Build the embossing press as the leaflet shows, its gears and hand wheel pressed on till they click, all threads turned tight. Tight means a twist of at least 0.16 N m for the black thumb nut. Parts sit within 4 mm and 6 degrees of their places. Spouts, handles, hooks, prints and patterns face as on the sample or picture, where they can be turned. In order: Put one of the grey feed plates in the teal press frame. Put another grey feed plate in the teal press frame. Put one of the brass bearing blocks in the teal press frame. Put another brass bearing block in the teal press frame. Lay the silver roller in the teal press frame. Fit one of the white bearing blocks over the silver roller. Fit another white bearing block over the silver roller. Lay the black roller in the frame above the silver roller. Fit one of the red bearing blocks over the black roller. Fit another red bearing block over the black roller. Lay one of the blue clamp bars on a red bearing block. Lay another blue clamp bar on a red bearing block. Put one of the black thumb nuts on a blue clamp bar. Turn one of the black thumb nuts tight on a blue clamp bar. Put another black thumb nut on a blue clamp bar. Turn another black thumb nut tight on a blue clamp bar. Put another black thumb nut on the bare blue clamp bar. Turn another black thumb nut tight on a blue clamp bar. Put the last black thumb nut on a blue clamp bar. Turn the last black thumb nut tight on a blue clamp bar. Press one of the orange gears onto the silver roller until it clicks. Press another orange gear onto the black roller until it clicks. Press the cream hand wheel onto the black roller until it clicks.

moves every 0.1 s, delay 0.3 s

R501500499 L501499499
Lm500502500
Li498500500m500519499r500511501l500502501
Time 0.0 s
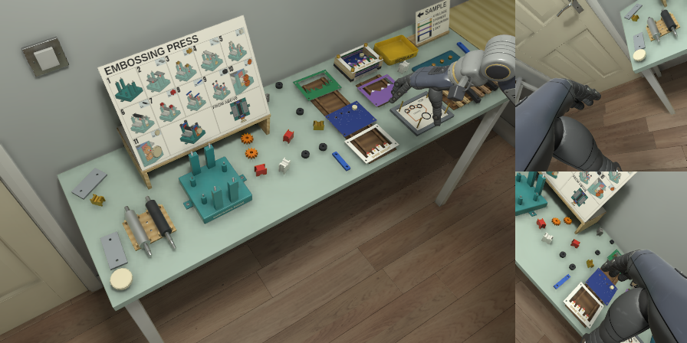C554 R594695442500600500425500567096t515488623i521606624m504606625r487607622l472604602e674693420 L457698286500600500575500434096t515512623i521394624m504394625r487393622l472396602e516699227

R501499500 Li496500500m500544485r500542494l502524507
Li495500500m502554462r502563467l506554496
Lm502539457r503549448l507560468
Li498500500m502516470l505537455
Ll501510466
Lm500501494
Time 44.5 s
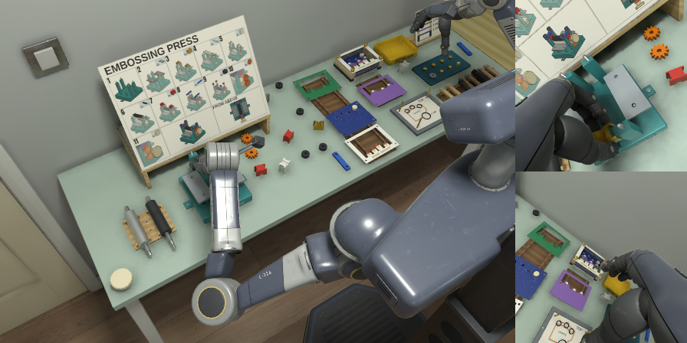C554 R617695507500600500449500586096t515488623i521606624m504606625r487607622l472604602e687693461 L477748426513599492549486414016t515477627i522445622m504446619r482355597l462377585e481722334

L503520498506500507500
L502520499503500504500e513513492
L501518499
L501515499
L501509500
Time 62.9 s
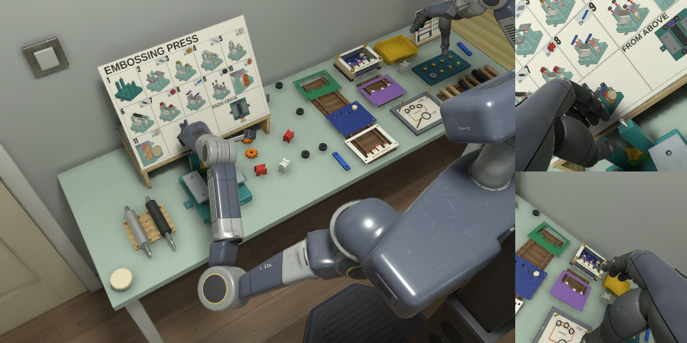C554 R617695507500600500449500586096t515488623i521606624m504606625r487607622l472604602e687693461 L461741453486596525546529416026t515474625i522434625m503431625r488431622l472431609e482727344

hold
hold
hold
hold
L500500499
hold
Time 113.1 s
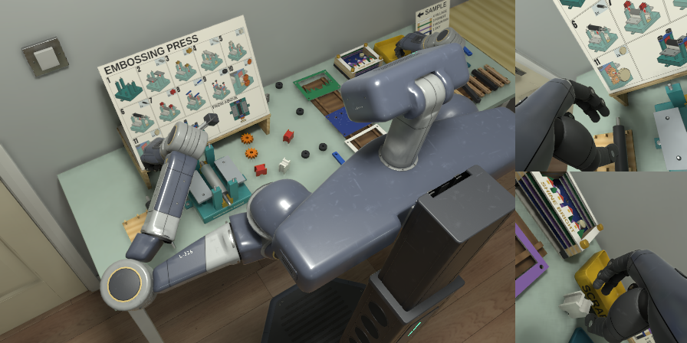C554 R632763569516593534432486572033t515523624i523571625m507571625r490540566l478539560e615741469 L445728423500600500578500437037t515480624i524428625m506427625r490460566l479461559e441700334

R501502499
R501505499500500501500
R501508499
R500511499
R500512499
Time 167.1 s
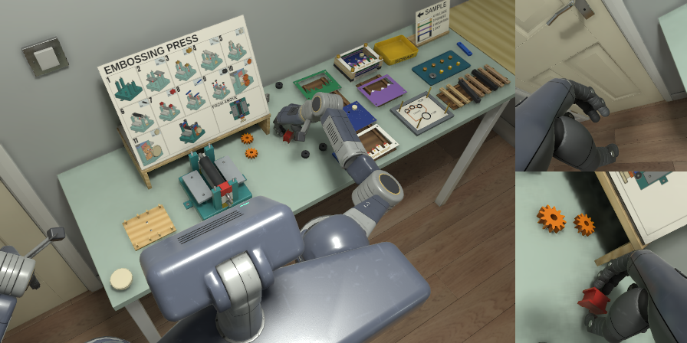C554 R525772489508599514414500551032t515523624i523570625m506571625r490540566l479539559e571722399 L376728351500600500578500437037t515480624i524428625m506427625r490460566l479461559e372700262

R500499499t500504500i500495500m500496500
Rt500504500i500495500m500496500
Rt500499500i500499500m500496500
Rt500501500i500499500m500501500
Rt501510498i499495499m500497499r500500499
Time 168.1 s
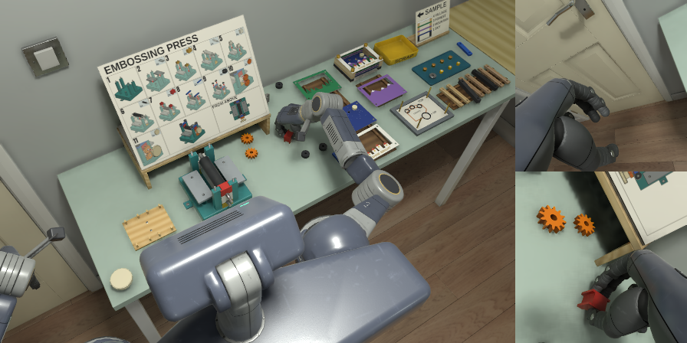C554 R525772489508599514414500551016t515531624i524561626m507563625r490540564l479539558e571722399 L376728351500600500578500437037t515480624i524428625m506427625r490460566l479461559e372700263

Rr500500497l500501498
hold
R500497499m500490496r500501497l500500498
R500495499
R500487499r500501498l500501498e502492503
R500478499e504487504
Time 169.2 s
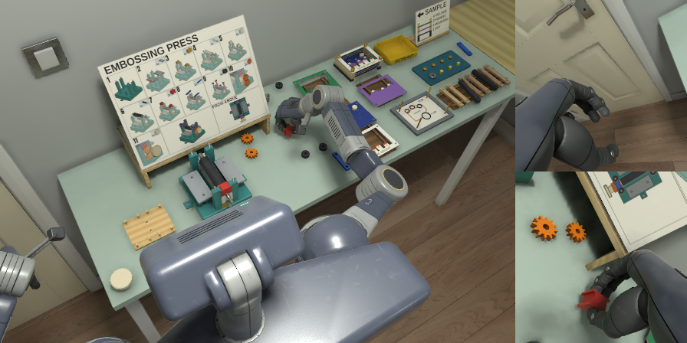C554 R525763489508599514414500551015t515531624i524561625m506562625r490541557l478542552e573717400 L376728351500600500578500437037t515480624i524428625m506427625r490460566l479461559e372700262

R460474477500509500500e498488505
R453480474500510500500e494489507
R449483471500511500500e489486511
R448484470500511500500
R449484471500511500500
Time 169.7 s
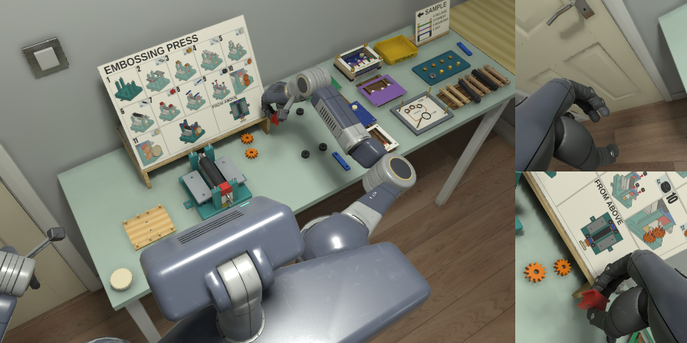C554 R512743482509599513420500560015t515531624i524561625m506562625r490542556l478541551e575709401 L376728351500600500578500437037t515480624i524428625m506427625r490460566l479461559e372700263

R449484471499512501500
R449484471499512501500e465483518
R451487473500511500500e460482517
R456492475500510500500e459485514
R465502479500508500500
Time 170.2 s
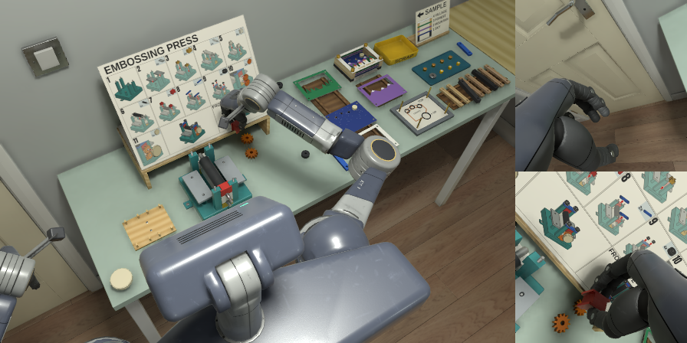C554 R484734466512599510434500575015t515531624i524561625m506562625r490542556l478541551e564701409 L376728351500600500578500437037t515480624i524428625m506427625r490460566l479461559e372700263

R475511485500506500500
R487518492
R496521496500501501500
R499517498
R501511499
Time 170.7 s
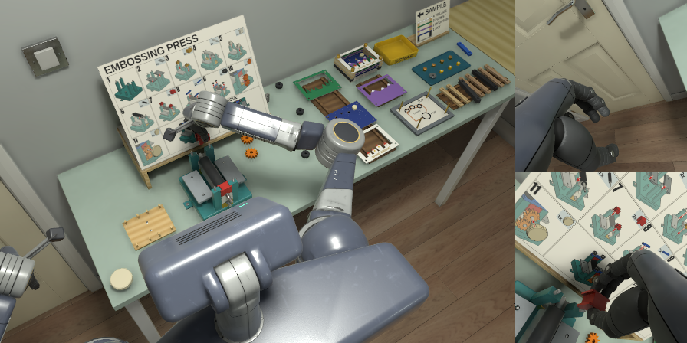C554 R461733454514599508448500585015t515531624i524561625m506562625r490542556l478541551e546696415 L376728351500600500578500437037t515480624i524428625m506427625r490460566l479461559e372700263

hold
hold
hold
hold
R501501500500502500500
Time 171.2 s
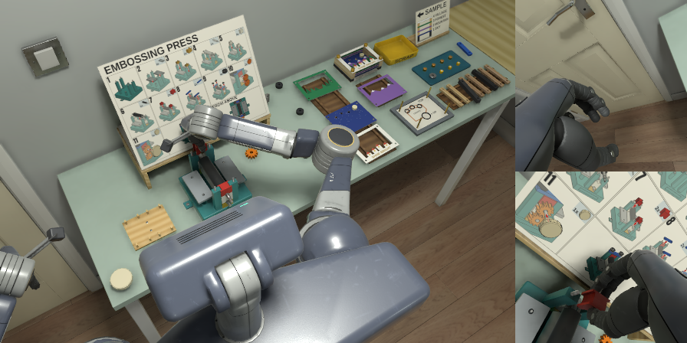C554 R460740453513599508448500586015t515531624i524561625m506562625r490542556l478541551e545701415 L376728351500600500578500437037t515480624i524428625m506427625r490460566l479461559e372700262

R500502501501504499500
R500503501501505499500
R501504501501505500500
R501505500501503500500e499500500
R501505500e499500500
R501503500e499501500
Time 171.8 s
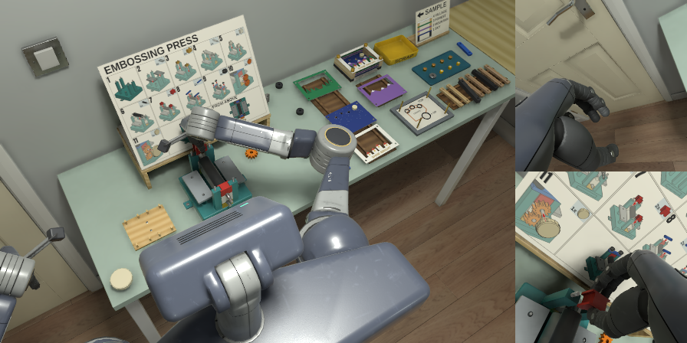C554 R460741454514599508453499588015t515531624i524561625m506562625r490542556l478541551e543701415 L376728351500600500578500437037t515480624i524428625m506427625r490460566l479461559e372700263

R501503499e499501500
hold
hold
hold
R501502499t503519494i498489497m499491497r500501499
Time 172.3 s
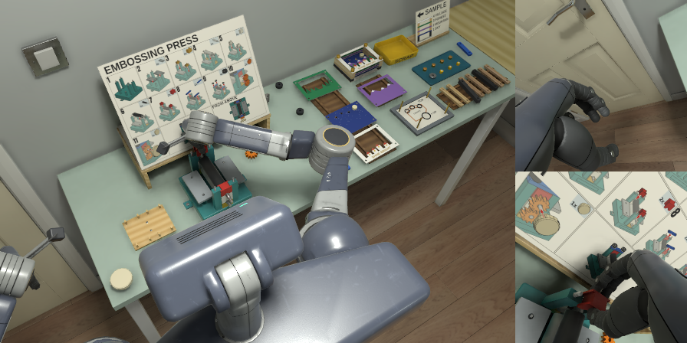C554 R460744454515599509455499589015t515531624i524560625m506562625r490542556l478541551e543701415 L376728351500600500578500437037t515480624i524428625m506427625r490460566l479461559e372700262

R501506499t503517495i498490497m499492497
R501508500499500500500t502515495i498490497m500493497
R501508500498500500500t502514496i499491497m500494497
R501506499
R501503499t501513496i499492497m499495498
hold
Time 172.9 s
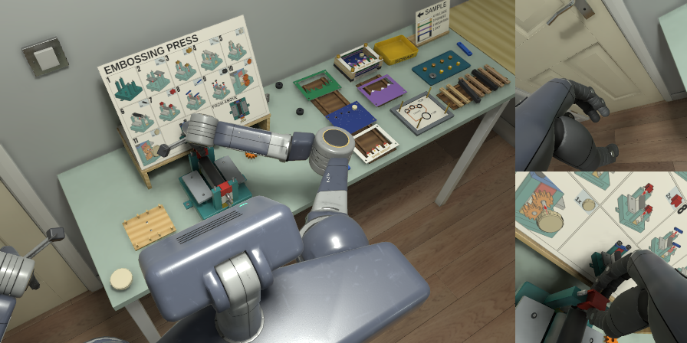C554 R460746454515599508455499589016t516531624i524561626m506562625r490543556l478541551e543702415 L376728351500600500578500437037t515480624i524428625m506427625r490460566l479461559e372700262

Rm500495498
Rt501513497
Rt502512497i498493498
Rt501509498i499495499m500496499
Rt500503499i500498499m500499499
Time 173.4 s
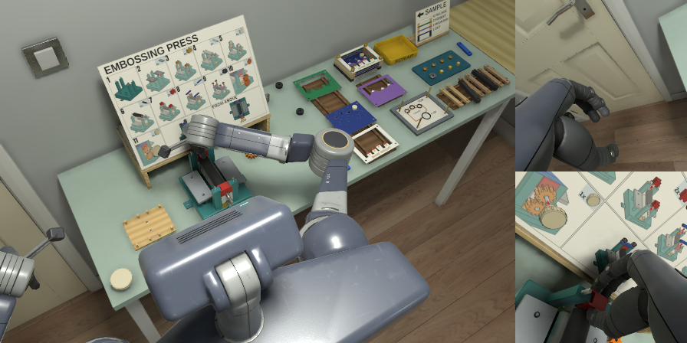C554 R460748454515599507455500589016t515530624i524560625m506562625r490543556l478541551e543703415 L376728351500600500578500437037t515480624i524428625m506427625r490460566l479461559e372700262

Rt500499500i501500500m500501500
Rt500498500i500502500m500502500
Rt500497500i500503500m500503500
Rt500497500i500503500m500503500
Ri500503500r500500501
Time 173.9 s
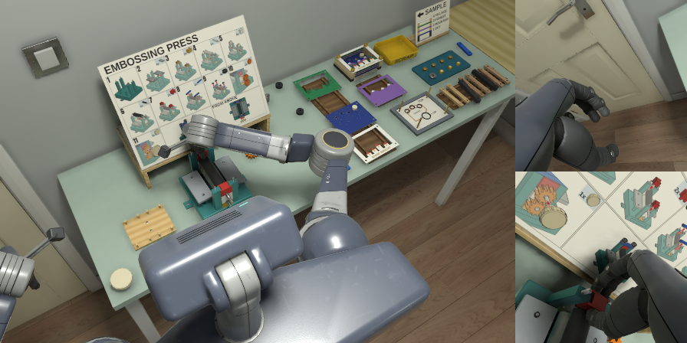C554 R460748454515599507455500589018t515529625i524561626m507563625r490543556l478541551e543703415 L376728351500600500578500437037t515480624i524428625m506427625r490460566l479461559e372700262

Rt500500499i500503500r500499502l500499501
Rt500501500r500498506l501498505
Ri499501500r500499504l501499504
Rr500499506
R501498500r500499505l500500502
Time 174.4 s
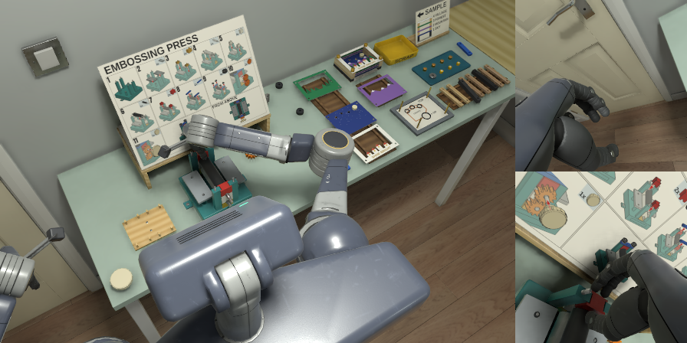C554 R460748454515599507455500589025t515526624i524566626m507567625r490542557l478541551e543703415 L376728351500600500578500437037t515480624i524428625m506427625r490460566l479461559e372700262

R501496500
R501489499r500500502l500500502
R501481499
R506474500500502501500l500500502
R514472501500505501500e505485501
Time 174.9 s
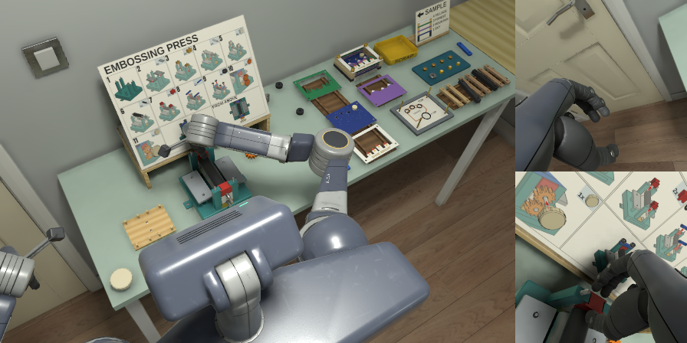C554 R460748454515599507455500589025t515527625i523567626m507567625r490540565l478540556e543703415 L376728351500600500578500437037t515480624i524428625m506427625r490460566l479461559e372700262

R526479502499510501500e514488499
R538488504499516501500l501500501e522496496
R549502506499520502500e529503493
R557513507499523502500l501499501e533509490
R561517507500525502500e534513487
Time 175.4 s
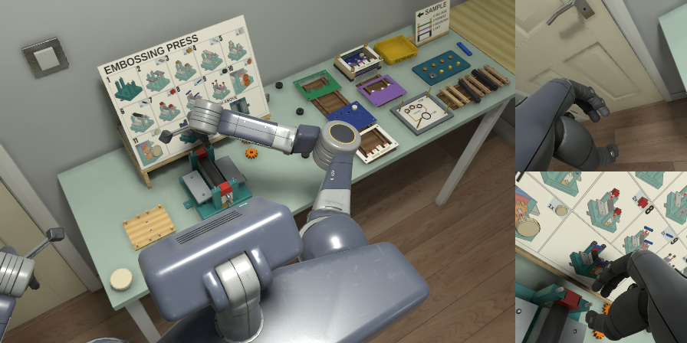C554 R466736455514599505463500593025t515527625i523567626m507567625r490540566l478540559e546697415 L376728351500600500578500437037t515480624i524428625m506427625r490460566l479461559e372700262

R561517507500525502500e533513485
R561518507500525502500e532514483
R561518507500525502500e529513482
R561517507501525502500e527512481
R561517506501525502500e525512480
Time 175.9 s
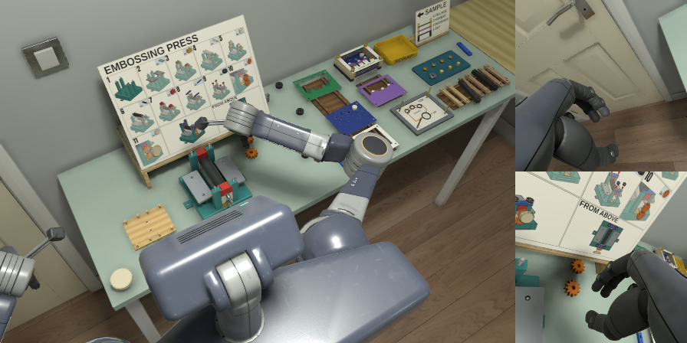C554 R496741458510599499505500600025t515527625i523567626m507567625r490540566l479539560e565702409 L376728351500600500578500437037t515480624i524428625m506427625r490460566l479461559e372700262

R560517506501525502500e522512480
R560517507501525502500e519510481
R560518506502525502500
R559518506502524501500
R553519505501522501500
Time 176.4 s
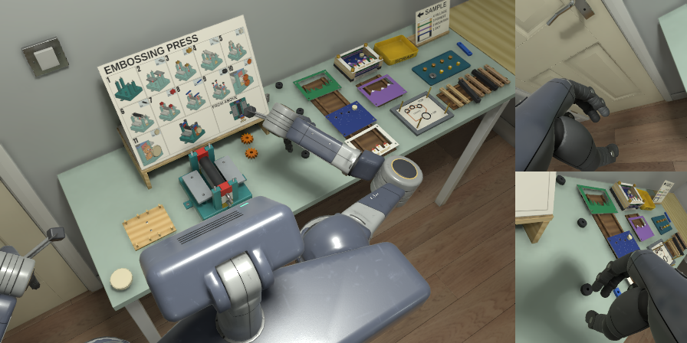C554 R530751462504600497551500586025t515527625i523567626m507567625r490540566l479539560e580709398 L376728351500600500578500437037t515480624i524428625m506427625r490460566l479461559e372700263

R545519504501518501500e506508490
R533519503502513500500e503505494
R520517502501509500500
R509512500
R503507499
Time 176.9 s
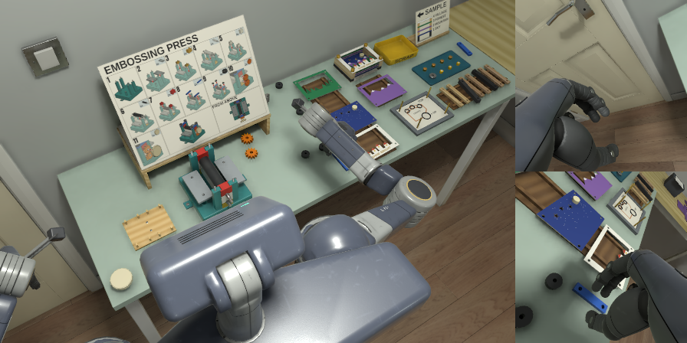C554 R560762466500600498582501557025t515527625i523567626m507567625r490540566l479539560e586715389 L376728351500600500578500437037t515480624i524428625m506427625r490460566l479461559e372700263

R500503499
hold
hold
R500499499
R500500499
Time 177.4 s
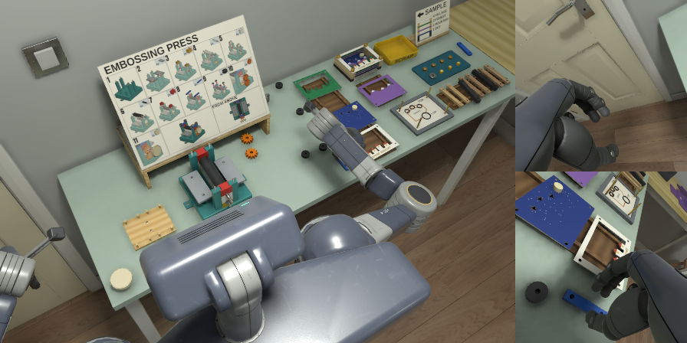C554 R565768466500600499587501550025t515527625i523567626m507567625r490540566l479539560e586718387 L376728351500600500578500437037t515480624i524428625m506427625r490460566l479461559e372700263

R501503499501500500500
R501506499
R500510500
R500513500501501499500
R501512499
R501507499500500500500
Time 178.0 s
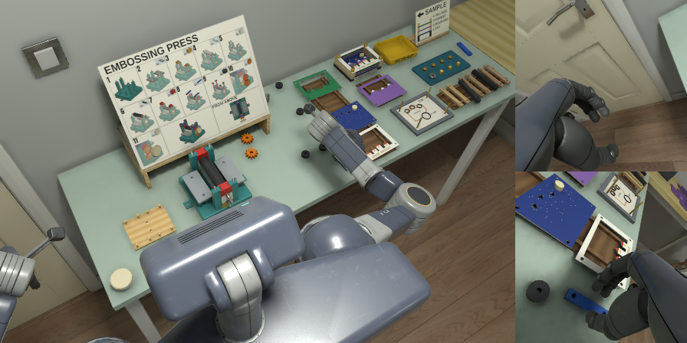C554 R565770466500600500587500550025t515527625i523567626m507567625r490540566l479539560e586719387 L376728351500600500578500437037t515480624i524428625m506427625r490460566l479461559e372700263

R500503499
R500501499
hold
hold
Rt500505500i500494500m500495500
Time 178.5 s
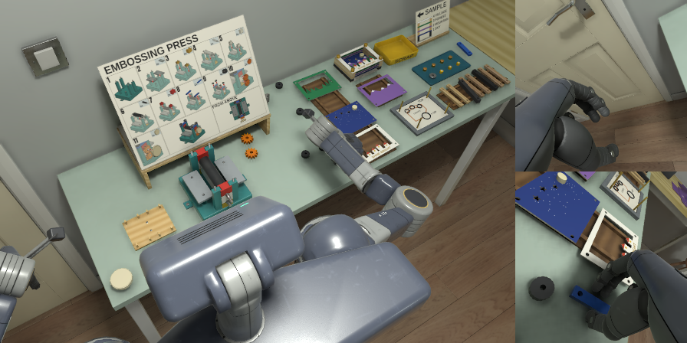C554 R565775467500600500587500550025t515527624i523567626m507567625r490540566l479539560e585721387 L376728351500600500578500437037t515480624i524428625m506427625r490460566l479461559e372700263

hold
Rt500506500i500493500m500495500
Rt500506499i500493499m500495500
Rt500506499i500493499m500495500
Rt500502500i500499500m500495500
Rt500505499i500498499m499499499
Rt501511497i499496498m499497498r500500498l500501498
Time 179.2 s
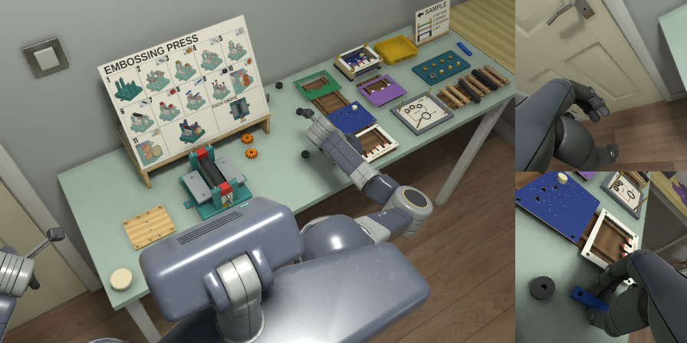C554 R565775467500600500587500550014t515530625i524559626m507560625r490540566l479539560e585721387 L376728351500600500578500437037t515480624i524428625m506427625r490460566l479461559e372700263

Rt502516495i499493497m499495497r500500497l500500497
Rt502516495r500500497l501500497
Ri498492497m500494497r500500497l501500497
Rr500500497
Rr500500497l500500498
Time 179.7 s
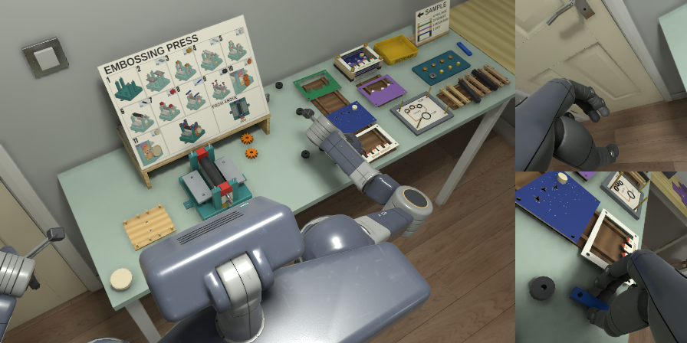C554 R565775467500600500587500550011t515532625i524558625m506559625r490540564l479539558e585721387 L376728351500600500578500437037t515480624i524428625m506427625r490460566l479461559e372700263

Ri499492498r500500497l500500498
hold
R501500499t501515495r500501498l500501498
R501499499
R499493498500499500500
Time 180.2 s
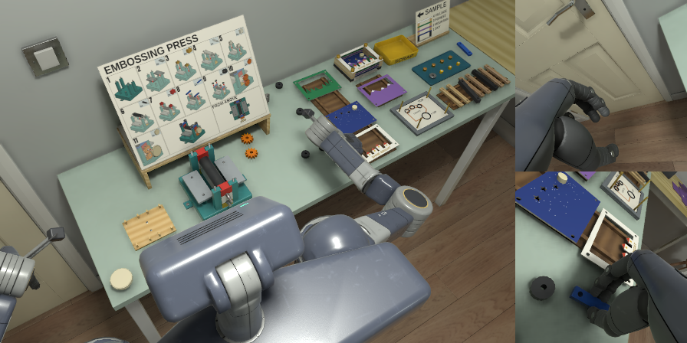C554 R565775467500600500587500550011t515532624i523558625m506558625r490540560l479539554e585721387 L376728351500600500578500437037t515480624i524428625m506427625r490460566l479461559e372700263

R495484497500497500500r500501499l500501499e504491501
R489474494500493500500e507487500
R481465489500487500500e509486498
R472459485500482500500i498492497r499501499l500501499e509484498
R465456482500478500500e508482499
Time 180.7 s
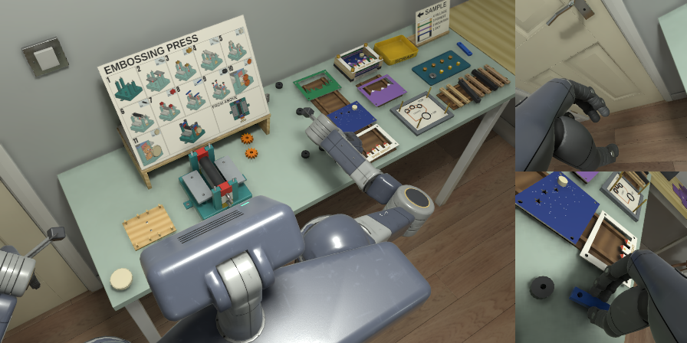C554 R564772466500600500586500551011t515532624i524558626m506559625r490541557l478541552e586720387 L376728351500600500578500437037t515480624i524428625m506427625r490460566l479461559e372700263

R460458480500475500500e506483500
R458462478500474500500e503486502
R455470477500473501500e500488504
R451479475499473501500e497491507
R447487474499473500500e492494512
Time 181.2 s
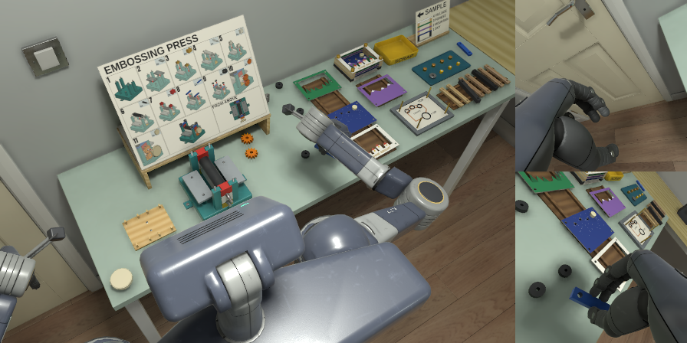C554 R548750458500600501562499578011t514532624i523558626m506559625r490542556l478542551e591711386 L376728351500600500578500437037t515480624i524428625m506427625r490460566l479461559e372700263

R445494473500474500500e489499514
R444498472500474501500e485501516
R444497471500473501500e482499518
R445493472500473500500e479497521
R445490472500474501500e474494523
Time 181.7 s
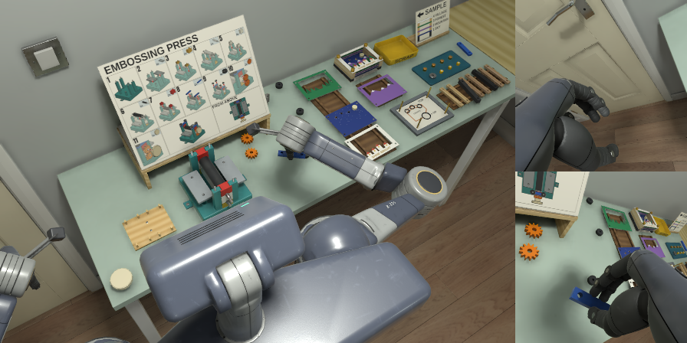C554 R520740445500600501516499599011t514532624i523557626m506559625r490542556l478542551e588706390 L376728351500600500578500437037t515480624i524428625m506427625r490460566l479461559e372700263

R449491474499476501500e473494522
R455494477500478501500e475497518
R465499482500483501500
R477504487500488500500
R488507493500493500500
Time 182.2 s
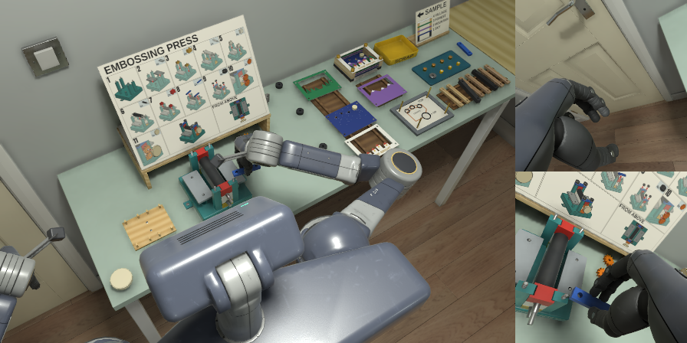C554 R490737430500600500467500594011t514532624i523557626m506559625r490542556l478542551e576704402 L376728351500600500578500437037t515480624i524428625m506427625r490460566l479461559e372700263

R496507497
R500505499
hold
hold
hold
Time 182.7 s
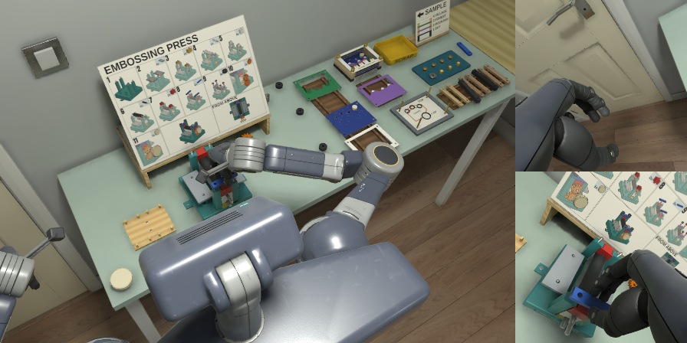C554 R478739424500600500448500586011t514532624i523557626m506559625r490542556l478542551e569706406 L376728351500600500578500437037t515480624i524428625m506427625r490460566l479461559e372700263

R501500500500502501500
R501501500500503502500
R501503500500503503500
R500504500500503503500t503515496i499491497r500501499
R500506500
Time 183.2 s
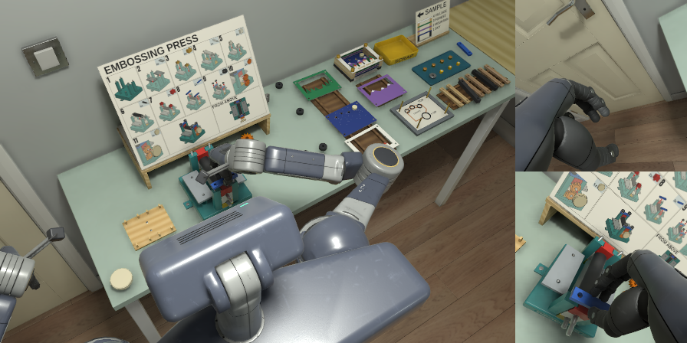C554 R478740424499600500450499587011t514532624i523557626m506559625r490542556l478542551e569706406 L376728351500600500578500437037t515480624i524428625m506427625r490460566l479461559e372700263

R501507499500501500500
R501507499
R501506500
R501505500
R501503499e500498500
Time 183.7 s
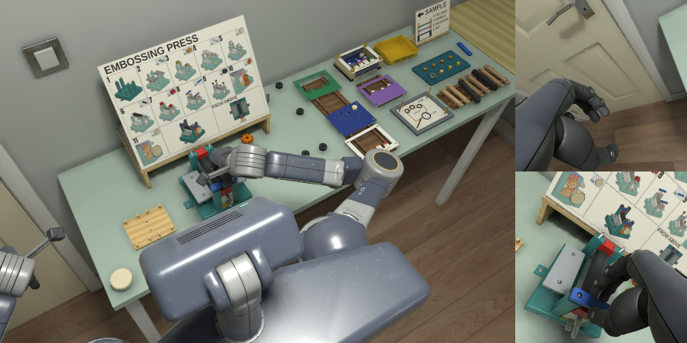C554 R478743424496600500453498588011t515532625i524557626m506559625r490543556l478542551e569709405 L376728351500600500578500437037t515480624i524428625m506427625r490460566l479461559e372700263

hold
hold
hold
Rt501508498i499496498m500497499
Rt500501500i500499500m500499500
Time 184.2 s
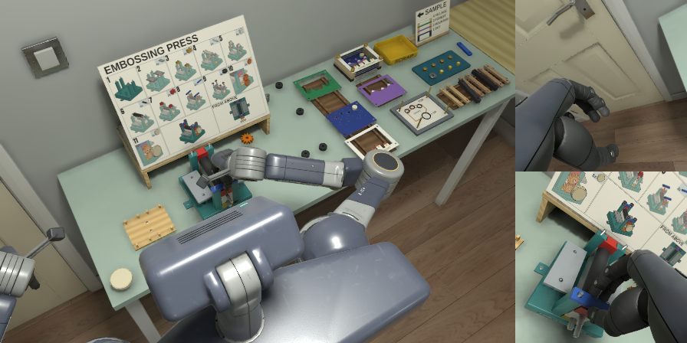C554 R478745424496600500454498589011t515532625i524557626m507559625r490543556l478542551e570710404 L376728351500600500578500437037t515480624i524428625m506427625r490460566l479461559e372700263

Rt500499500i500502500m500502500
Rt500497500i500503500m500503500
Rt500497500i500504500m500504500
Rt500496500i500507500m500505500r500499502l500499501
Rt500499500r500498506l501497503
Ri499503500r500499504l500499504
Rr500499503l501498504
Rr500499505l501499505
